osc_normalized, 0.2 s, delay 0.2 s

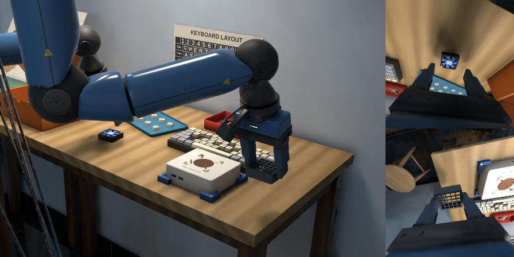R 453 -337 106, 30 10 -95, -31 95 0, 58. L 349 169 64, 28 14 -95, -45 90 0, 70. Base. Camera -134 -934 491, 53 77 -36, 83 -56 3

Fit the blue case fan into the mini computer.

[0.000, 0.000, 0.000, 0.000, 0.000, 0.000, 0.09, 0.009, 0.004, -0.023, 0.000, 0.000, 0.000, -0.49, 0.000, 0.000, 0.000]
